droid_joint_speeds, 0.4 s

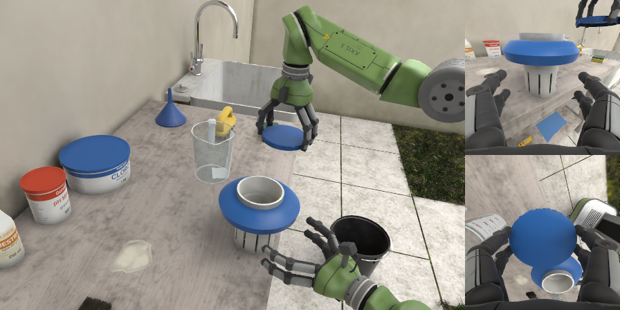R joints -23 84 -17 38 131 133 -51, 673 49 190, 0 0 -100, -91 -41 0, 97, tips 19 -55 147, 18 58 147, -18 60 147, -18 -59 147. L joints -26 -31 -2 120 79 42 -8, 465 176 71, 98 17 -6, 17 -98 0, 116, tips 18 66 146, 18 -66 147, -18 -66 147, -18 66 146. Torso joints 742. Camera 99 567 608, 71 -45 -54, -51 -86 6

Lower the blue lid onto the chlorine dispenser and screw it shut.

[-0.02, -0.03, -0.01, 0.08, -0.05, 0.07, -0.02, 0.35, 0.000, 0.000, 0.000, 0.000, 0.000, 0.000, 0.000, 0.000, 0.000, 0.000, 0.000, 0.000, 0.07, 0.03, 0.01, -0.03, 0.03, -0.08, 0.01, 0.10, 0.000, -0.009, 0.000, 0.000, 0.005, -0.001, 0.000, 0.007, 0.000, 0.000, -0.007, -0.001, -0.001]
